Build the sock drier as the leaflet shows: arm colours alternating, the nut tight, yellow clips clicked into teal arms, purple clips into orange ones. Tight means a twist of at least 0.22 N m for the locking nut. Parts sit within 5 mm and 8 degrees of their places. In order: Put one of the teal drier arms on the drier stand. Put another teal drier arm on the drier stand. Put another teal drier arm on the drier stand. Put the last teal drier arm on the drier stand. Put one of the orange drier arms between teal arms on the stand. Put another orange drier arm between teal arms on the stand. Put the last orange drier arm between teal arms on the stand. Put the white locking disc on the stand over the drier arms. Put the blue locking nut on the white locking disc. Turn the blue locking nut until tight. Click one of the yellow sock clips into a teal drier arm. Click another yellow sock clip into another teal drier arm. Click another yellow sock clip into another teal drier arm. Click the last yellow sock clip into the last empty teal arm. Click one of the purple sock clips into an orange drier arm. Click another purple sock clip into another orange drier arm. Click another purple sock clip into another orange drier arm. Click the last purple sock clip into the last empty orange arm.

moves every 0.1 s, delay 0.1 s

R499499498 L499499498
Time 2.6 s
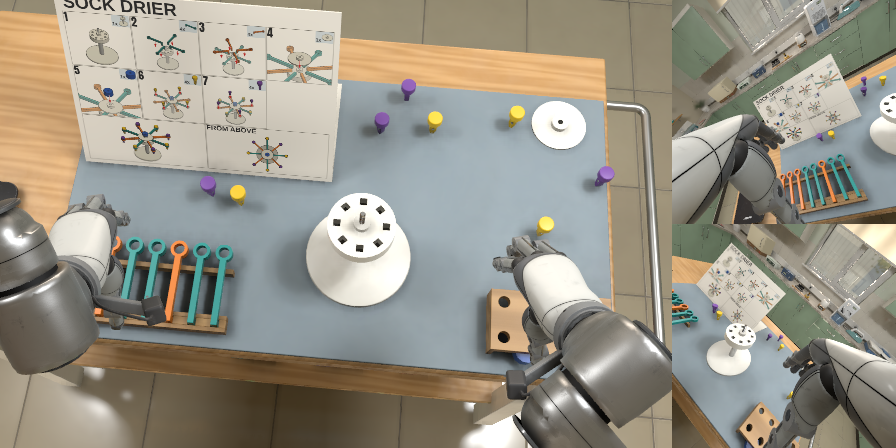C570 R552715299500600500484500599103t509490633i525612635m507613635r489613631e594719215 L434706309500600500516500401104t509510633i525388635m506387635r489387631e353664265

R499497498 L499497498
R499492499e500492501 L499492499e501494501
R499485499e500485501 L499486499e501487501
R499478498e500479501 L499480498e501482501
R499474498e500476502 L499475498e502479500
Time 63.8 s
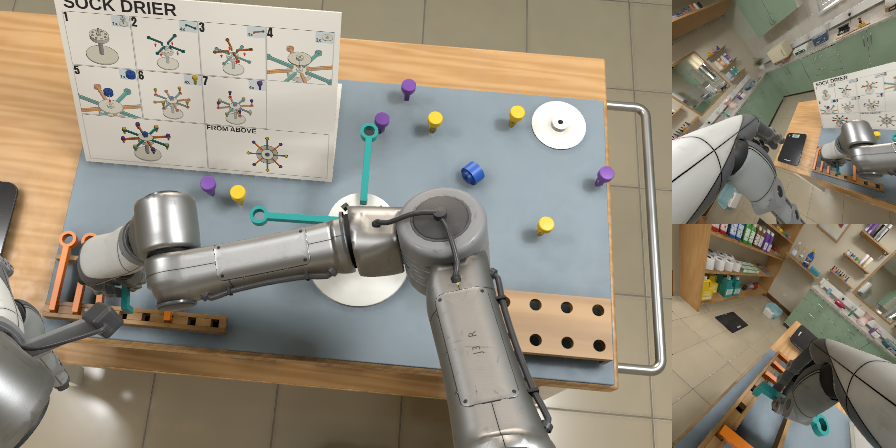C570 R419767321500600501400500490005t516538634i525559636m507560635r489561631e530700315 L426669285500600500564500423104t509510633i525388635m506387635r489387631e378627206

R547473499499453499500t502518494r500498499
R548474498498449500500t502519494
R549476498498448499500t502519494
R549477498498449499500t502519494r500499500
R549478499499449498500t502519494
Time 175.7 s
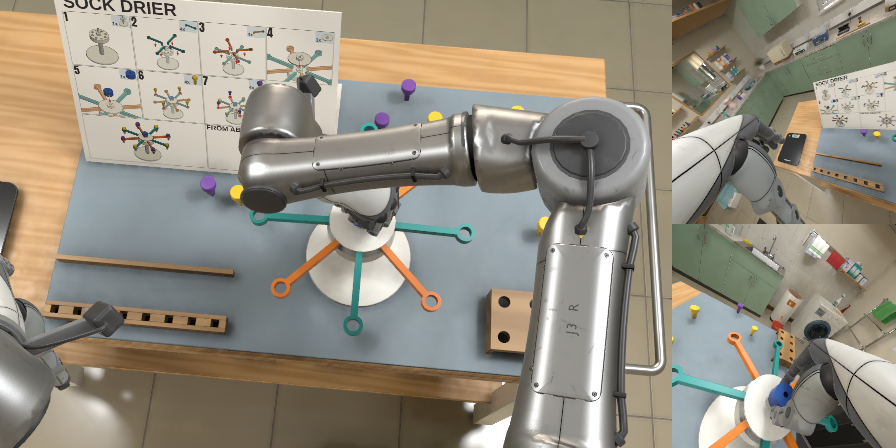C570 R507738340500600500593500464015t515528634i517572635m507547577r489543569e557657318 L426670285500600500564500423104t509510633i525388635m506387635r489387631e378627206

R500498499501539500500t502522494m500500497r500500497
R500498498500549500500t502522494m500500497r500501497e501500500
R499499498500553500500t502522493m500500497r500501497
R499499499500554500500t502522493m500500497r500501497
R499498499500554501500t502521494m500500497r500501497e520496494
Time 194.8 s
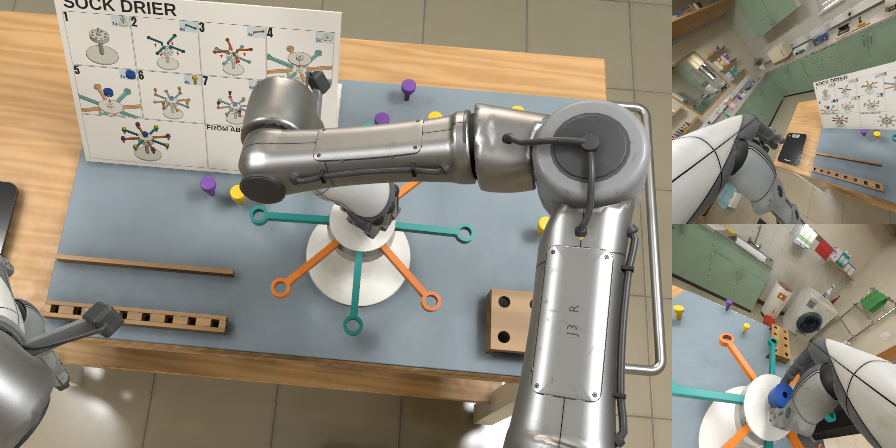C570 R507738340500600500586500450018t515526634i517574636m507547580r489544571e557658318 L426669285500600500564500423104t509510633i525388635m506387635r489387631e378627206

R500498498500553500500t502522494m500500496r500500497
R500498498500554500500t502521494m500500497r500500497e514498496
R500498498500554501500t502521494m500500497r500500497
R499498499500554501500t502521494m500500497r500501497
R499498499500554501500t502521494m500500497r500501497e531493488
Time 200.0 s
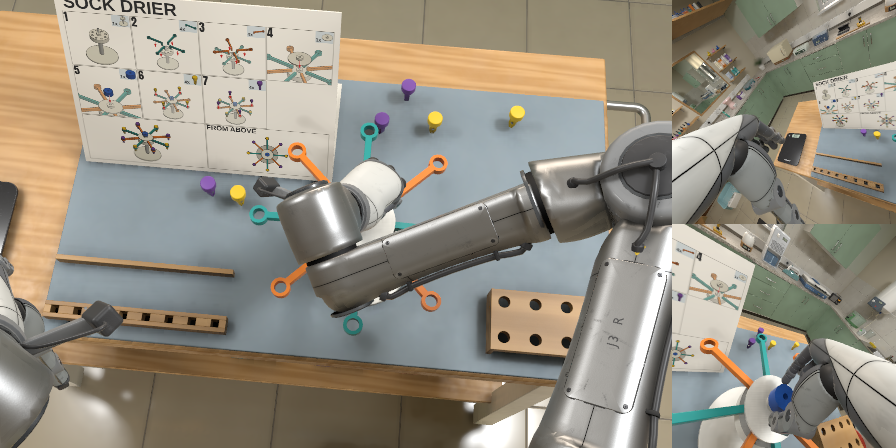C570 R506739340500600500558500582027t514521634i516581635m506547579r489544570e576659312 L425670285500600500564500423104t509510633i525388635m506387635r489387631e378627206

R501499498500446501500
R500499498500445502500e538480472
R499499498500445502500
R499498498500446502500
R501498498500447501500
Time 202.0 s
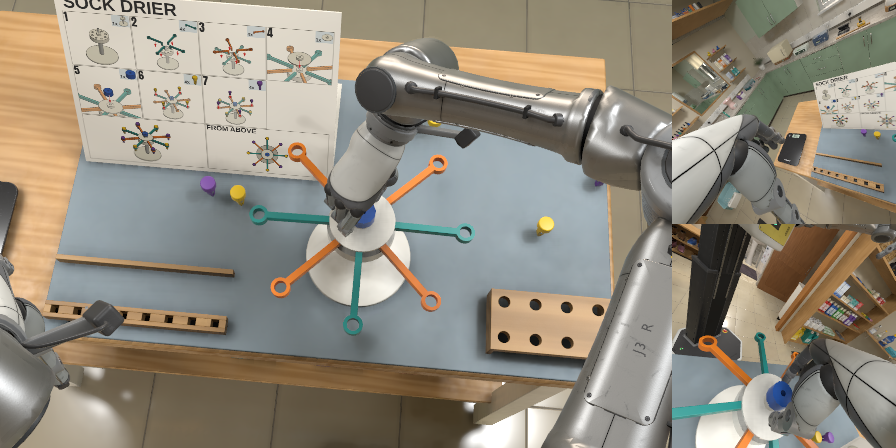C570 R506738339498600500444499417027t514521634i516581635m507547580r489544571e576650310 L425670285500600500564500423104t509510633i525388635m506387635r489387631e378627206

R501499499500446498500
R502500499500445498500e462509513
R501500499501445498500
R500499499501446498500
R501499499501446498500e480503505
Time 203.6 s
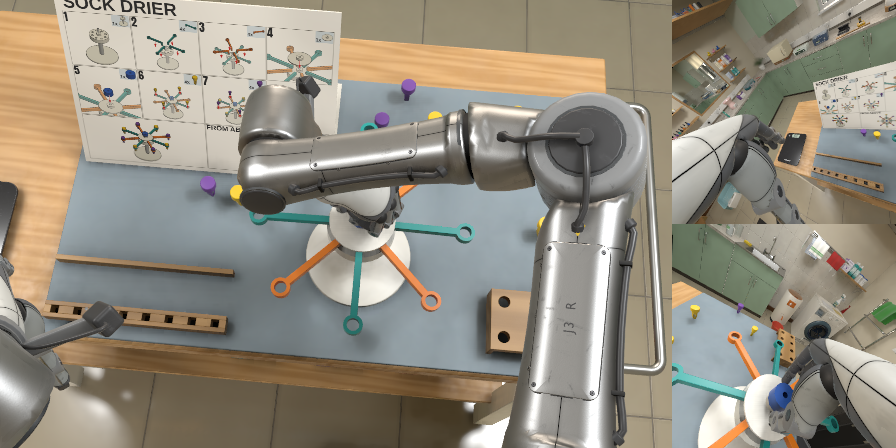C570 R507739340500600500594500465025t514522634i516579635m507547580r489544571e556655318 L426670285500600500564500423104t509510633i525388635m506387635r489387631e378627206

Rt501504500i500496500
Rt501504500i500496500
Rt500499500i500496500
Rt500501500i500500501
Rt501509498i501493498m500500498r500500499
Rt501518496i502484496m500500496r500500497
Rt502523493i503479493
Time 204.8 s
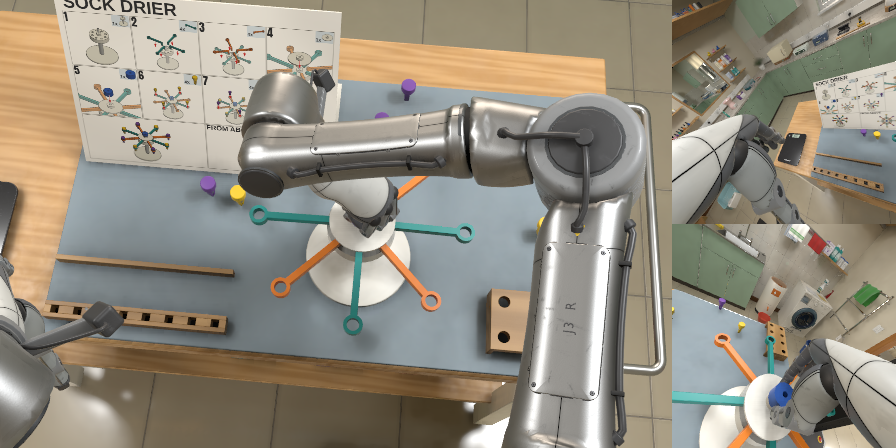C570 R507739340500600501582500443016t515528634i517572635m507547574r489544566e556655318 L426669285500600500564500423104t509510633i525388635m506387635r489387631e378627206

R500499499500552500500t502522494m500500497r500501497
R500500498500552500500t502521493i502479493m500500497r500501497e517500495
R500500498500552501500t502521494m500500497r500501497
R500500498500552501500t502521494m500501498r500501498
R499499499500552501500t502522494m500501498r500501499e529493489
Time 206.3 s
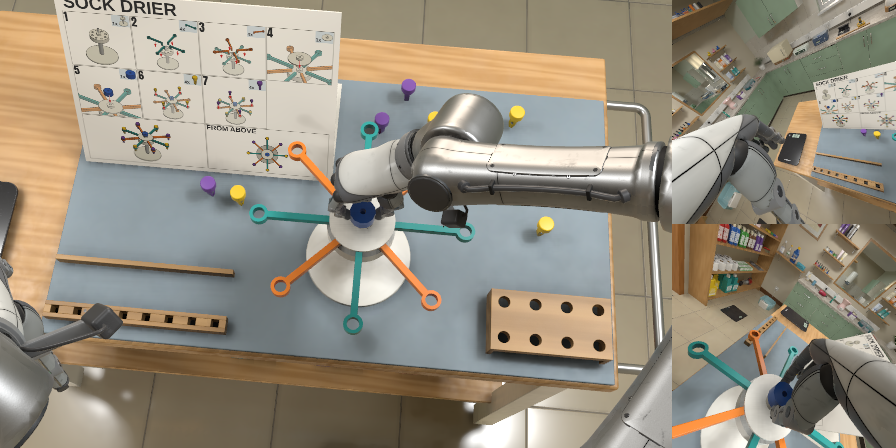C570 R506739339501600499401501511016t515528634i517572635m507548568r489547560e593642298 L425669284500600500564500423104t509510633i525388635m506387635r489387631e378627206

R500500500501513501500t502522493
Rt502522494
Rt502522494
Rt502522493
Rt503528490i503474491
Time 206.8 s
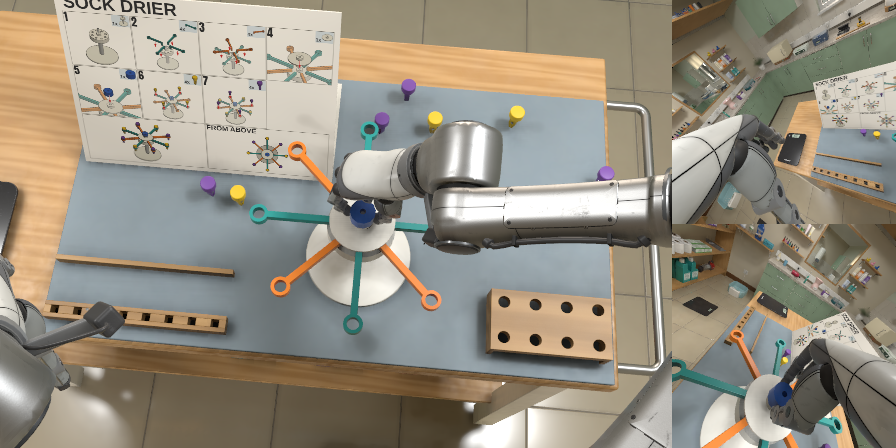C570 R506739339500600498405500532016t515528634i517572635m507548568r489547560e596642296 L426669285500600500564500423104t509510633i525388635m506387635r489387631e378627206

R500500501501500500500t505538484i506465484
R500500501501501500500t505540483i506463483
R500500502501506500500t505541483i507463483
R500500502501513500500t505541482
R500500501501519499500t505541482
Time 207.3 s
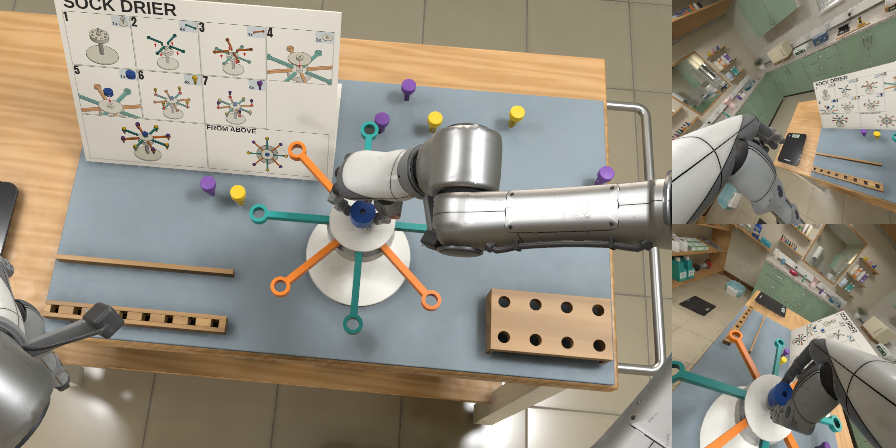C570 R506739339500600499407500536015t515528634i517571635m507548568r489547560e596643295 L426669285500600500564500423104t509510633i525388635m506387635r489387631e378627206

R501500501501523500500t505541482
R501500501501525500500t505541482
R500500501501526500500t505541482
R500500501501526500500t505541482
R501500501501526500500t505541482
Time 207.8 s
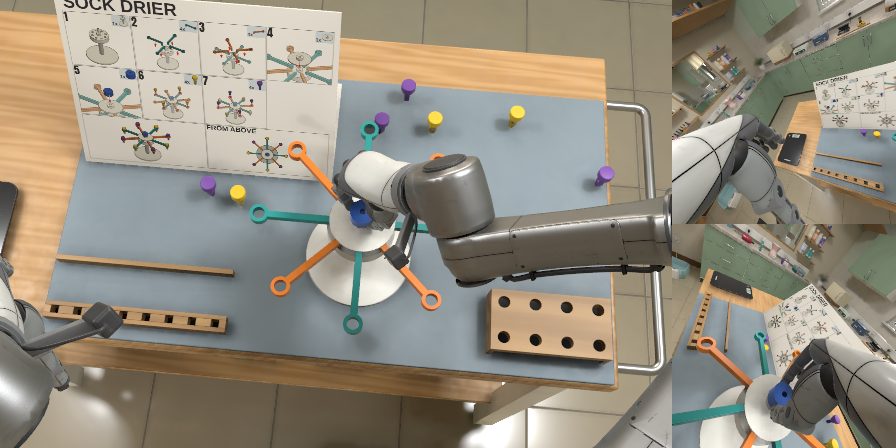C570 R506739339500600499429501570015t515528634i517571635m507548568r489547560e598646295 L425669285500600500564500423104t509510633i525388635m506387635r489387631e378627206

R500500501501525500500t505541482
R501500501501525500500t505541482
R501500501501526499500t506542482e486505513
R501500501501526499500t506542482
R501500501501526499500t506542482
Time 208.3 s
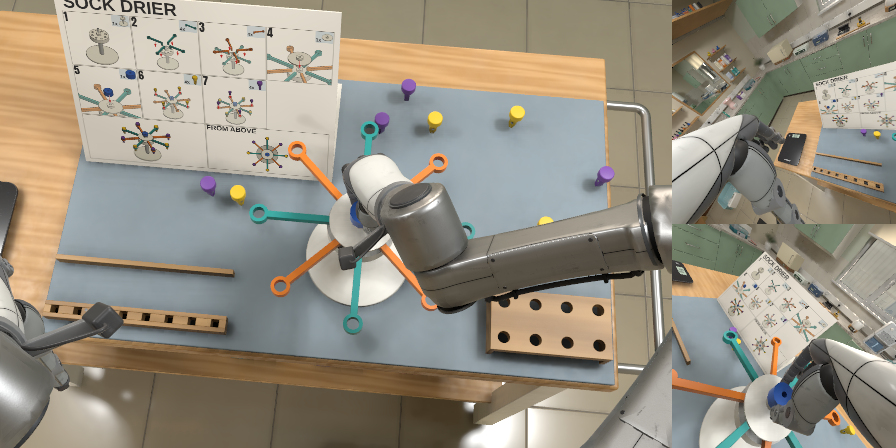C570 R506739339499600499469500595015t515528634i517571635m507548568r489547560e594649299 L426669285500600500564500423104t509510633i525388635m506387635r489387631e378627206

R501500500500526499500t506542482
R501500500500526499500t506542482
R501500500501526499500t506542482
R501500500501526499500t506542482e476505515
R501500500500526499500t506542482
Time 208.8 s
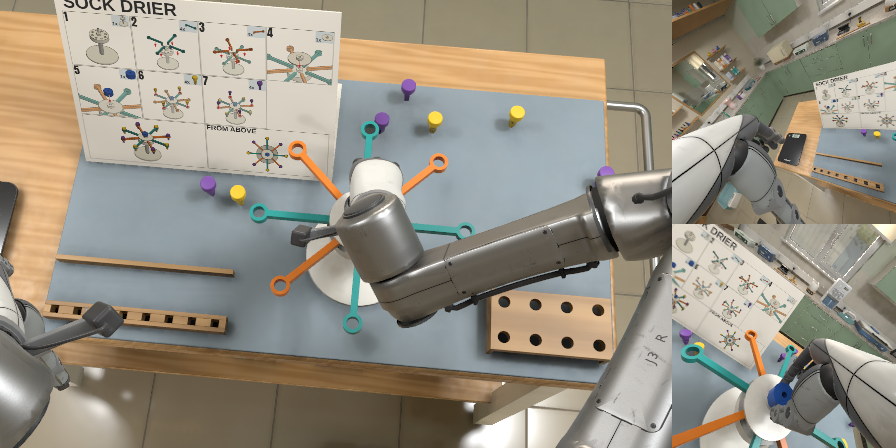C570 R506739340498600500516501599015t515528634i518571635m507548568r489547560e585652306 L425670285500600500564500423104t509510633i525388635m506387635r489387631e378627206

R500500500500526498500t506542482i505464484
R501500500500525498500t506542482
R501500500501521499500t506542482
R500500499501516499500t506543481
R500500499500509499500t506543481
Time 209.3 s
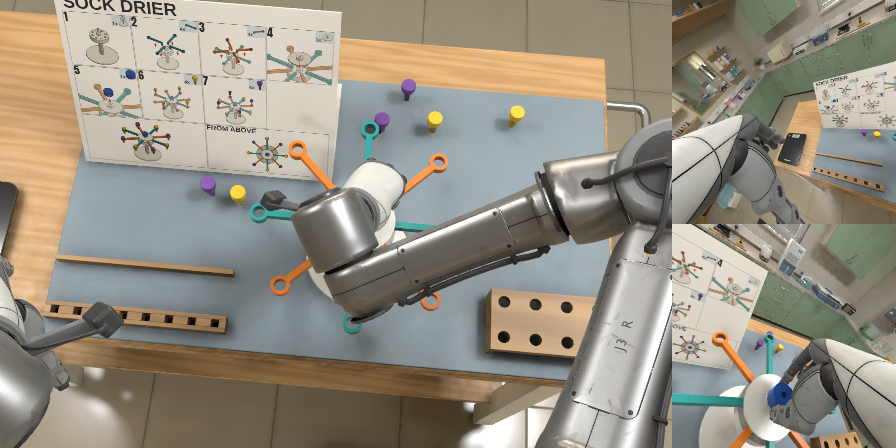C570 R507739340499600500556501583016t515527634i519570635m507548568r489547560e575654311 L425670285500600500564500423104t509510633i525388635m506387635r489387631e378627206

R500500500500504499500t506543481
Rt506543481
Rt507543481
Rt507543481
Rt507543481
Rt507543481
Rt507543481
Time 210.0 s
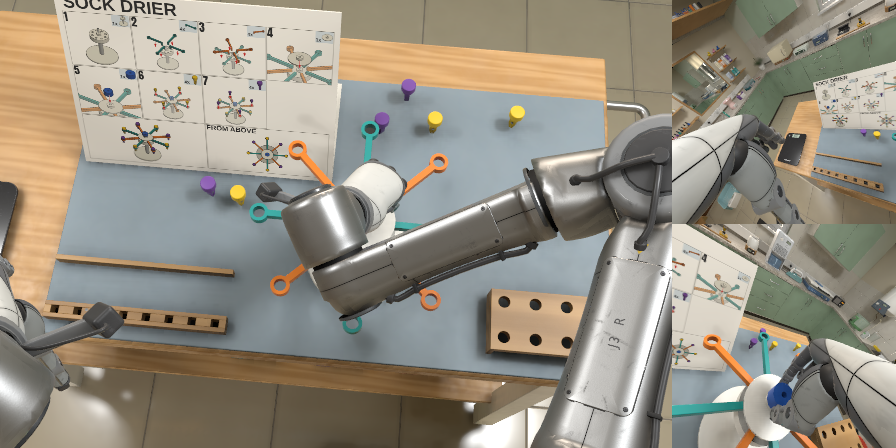C570 R507739340499600500561500579016t515527634i519570635m507548568r489547560e573654312 L426669285500600500564500423104t509510633i525388635m506387635r489387631e378627206

R500499499500500500500t507543481
Rt507543481
hold
hold
R500499498500500500500
hold
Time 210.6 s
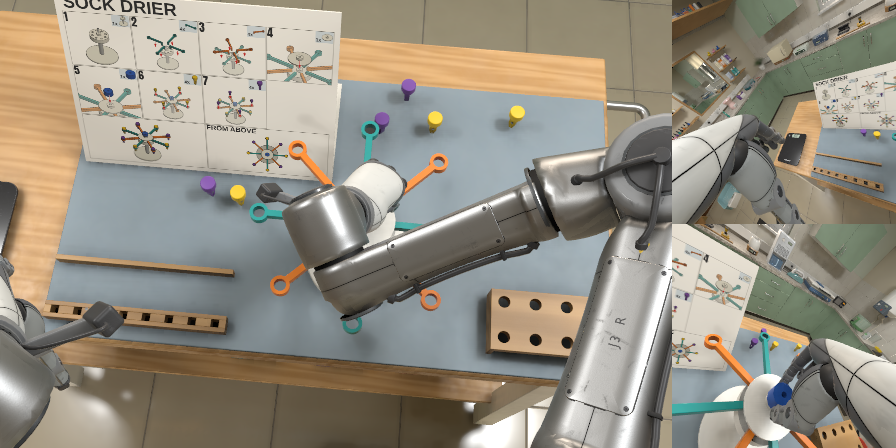C570 R506739340499600500560500580016t515527634i519571635m507548568r489547560e573654312 L426670285500600500564500423104t509510633i525388635m506387635r489387631e378627206

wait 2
Rt507538485i503467486
Rt503519495i500484495
R500499499t500499500i499500500
Ri500501500
hold
Rt500501500i500501500
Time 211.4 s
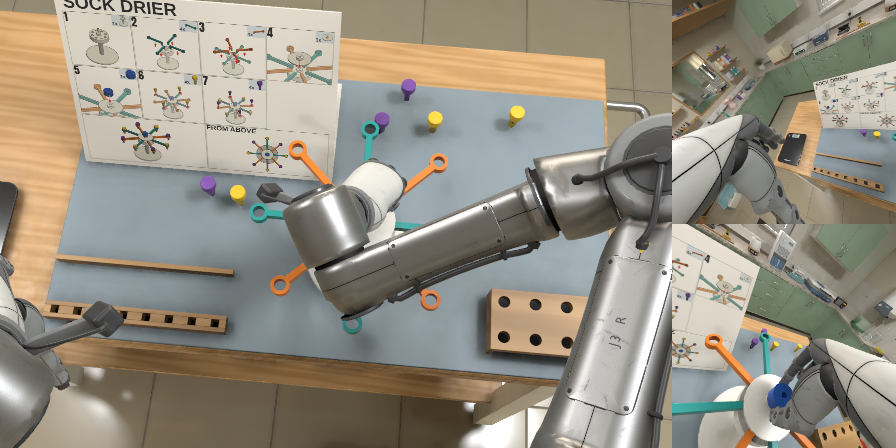C570 R506739340499600500560501580019t514525634i518572635m507548568r489547560e574654312 L426670285500600500564500423104t509510633i525388635m506387635r489387631e378627206

Rt500499500i500501500
Rt499495499i499506500m500499502r500499502
Rt499493499i499510500m500499506r500498505
Rt499496500i498508500m500499506r500497507
Rt500499500i498503500m500500507r500498507
Rt500502500i498498500m500500506r500499506
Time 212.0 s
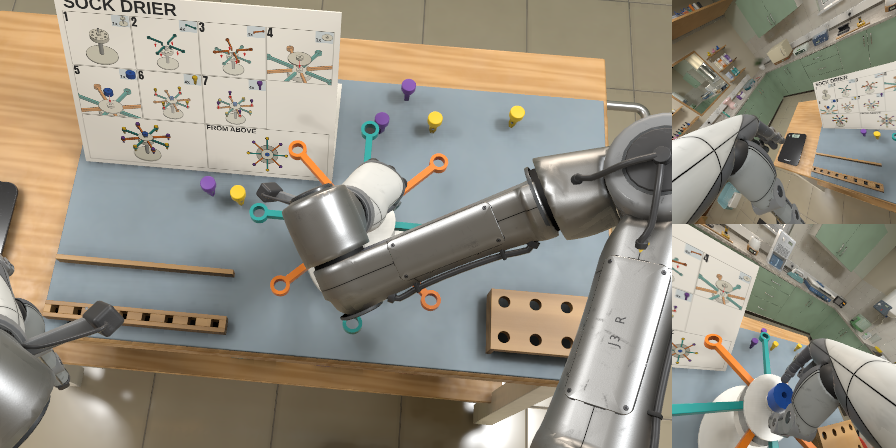C570 R507739340499600500561501580029t513519634i517582635m507547573r489544566e573654312 L426670285500600500564500423104t509510633i525388635m506387635r489387631e378627206

Ri499498500m499500506
hold
hold
hold
R500491499501502500500t500498500i500502500
R501482500
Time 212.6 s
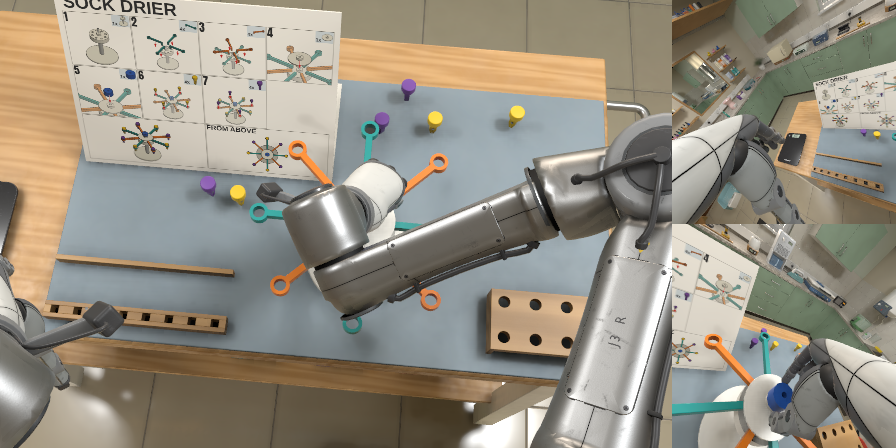C570 R506739340499600500561501580027t514521634i516581635m506547580r489543571e573654312 L426670285500600500564500423104t509510633i525388635m506387635r489387631e378627206

R503477504500499500500
R507478510500495499500
R515488523500489499500
R521501536500484500500
R527511546500480501500
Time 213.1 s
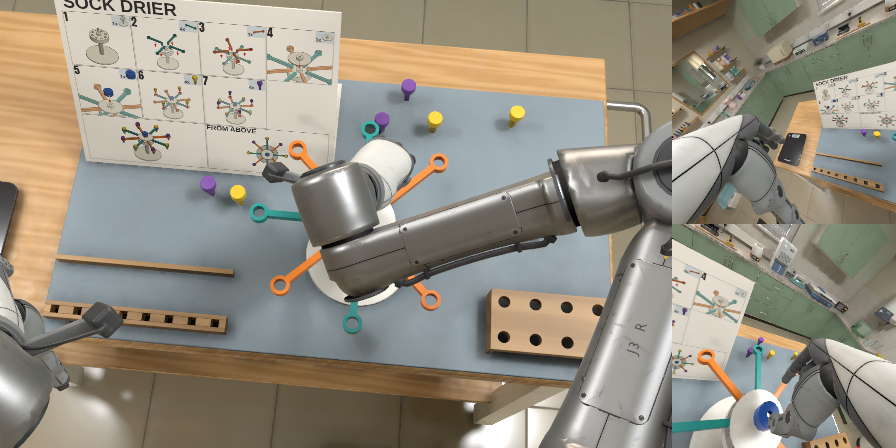C570 R510730345500600500555500583029t513519634i516583635m506547580r489543571e579650309 L425670285500600500564500423104t509510633i525388635m506387635r489387631e378627206

R530517550501477501500
R532519551501476501500e517500489
R532519551501476501500
R531518551502476501500
R531520550502477501500
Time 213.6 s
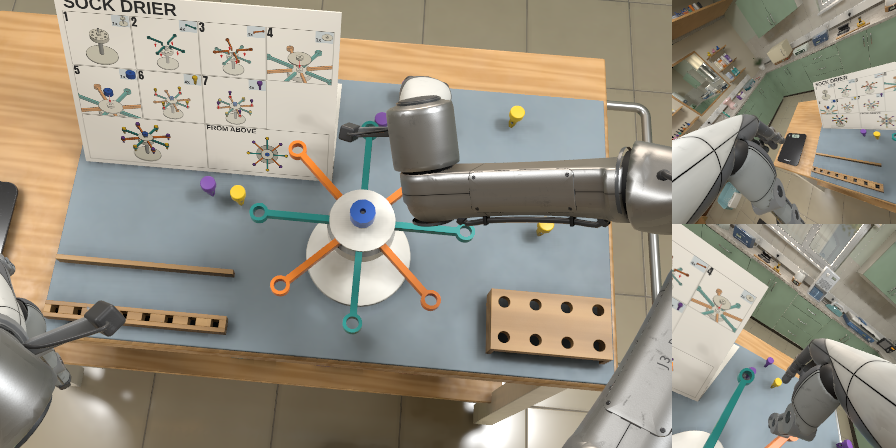C570 R525739372500600498518502598030t513519634i516583635m506547580r489543571e589650303 L426670285500600500564500423104t509510633i525388635m506387635r489387631e378627206

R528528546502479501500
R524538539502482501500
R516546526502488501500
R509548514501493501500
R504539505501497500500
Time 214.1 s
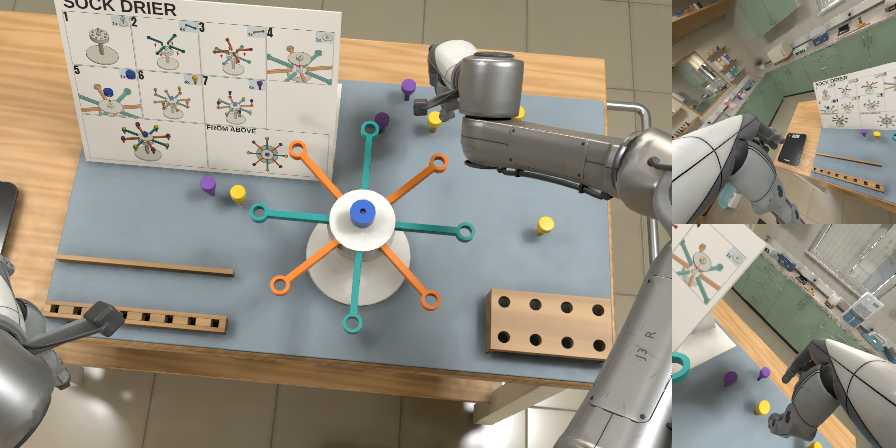C570 R538757395500600499483501599030t513519634i516583635m506547580r489543571e586660306 L426670285500600500564500423104t509510633i525388635m506387635r489387631e378627206

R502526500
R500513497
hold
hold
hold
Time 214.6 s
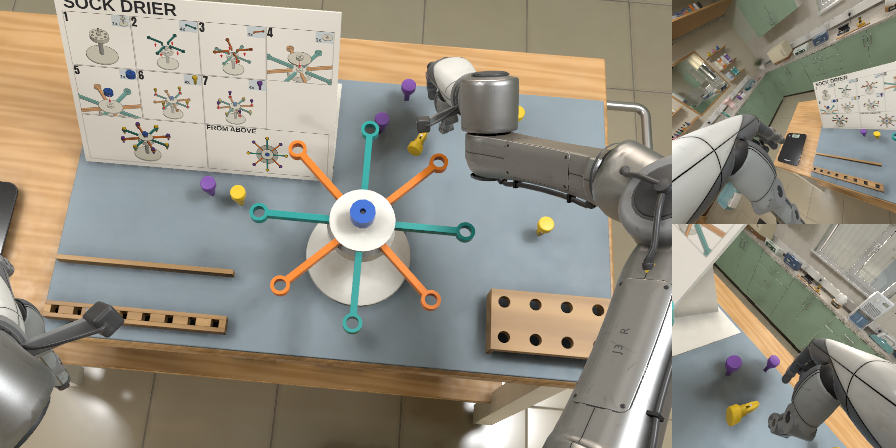C570 R539769396500600499480500598030t513519634i516583635m506547580r489543571e583669308 L426669285500600500564500423104t509510633i525388635m506387635r489387631e378627206

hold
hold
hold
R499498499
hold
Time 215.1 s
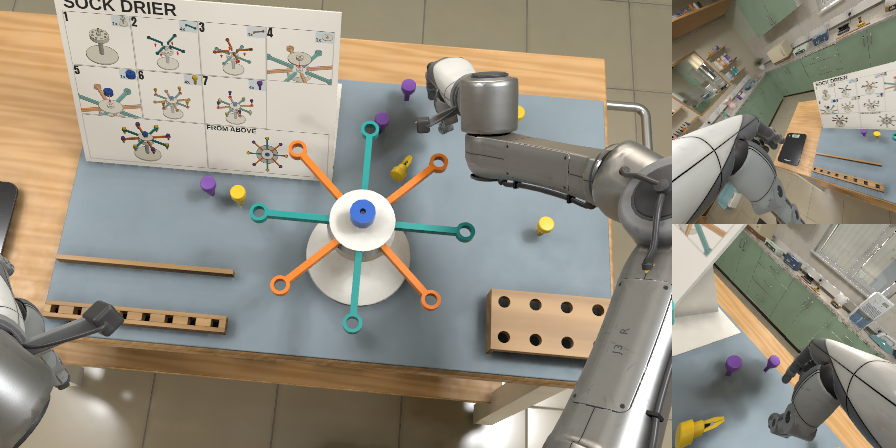C570 R539770397500600500480500598030t513519634i516583635m506547580r489543571e583669308 L426670285500600500564500423104t509510633i525388635m506387635r489387631e378627206

hold
hold
R500491498e497493502
R501483498
R505476498500501500500
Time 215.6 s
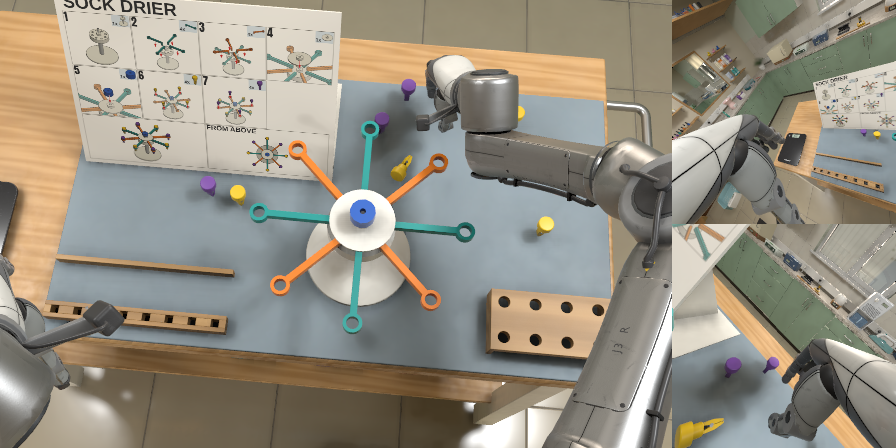C570 R539767397500600500480500598030t513519634i516583635m506547580r489543571e583668308 L426669285500600500564500423104t509510633i525388635m506387635r489387631e378627206

R513475498500503500500
R528481500500508500500
R543489501500513500500
R553498502500515500500
R556505502500516500500
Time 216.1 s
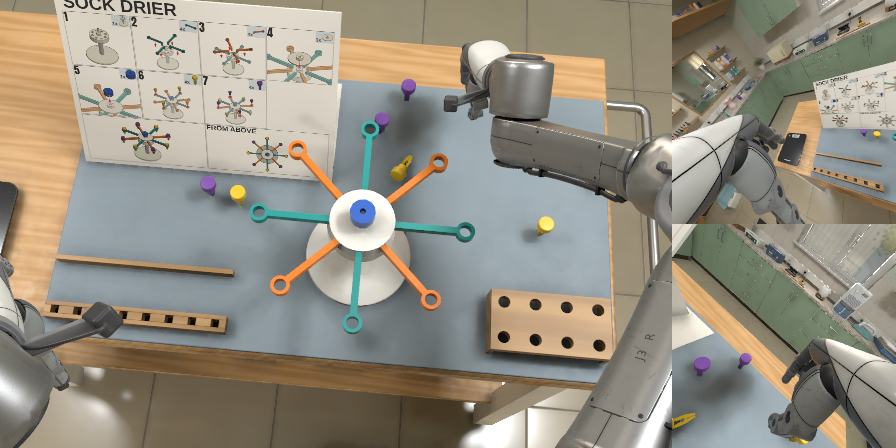C570 R553759398499600500494500600030t513519634i516583635m506547580r489543571e588660305 L426670285500600500564500423104t509510633i525388635m506387635r489387631e378627206

R551513502501514499500
R540519501501512499500
R523520500500507499500
R509517499500503499500e493514505
R502510498e494509504
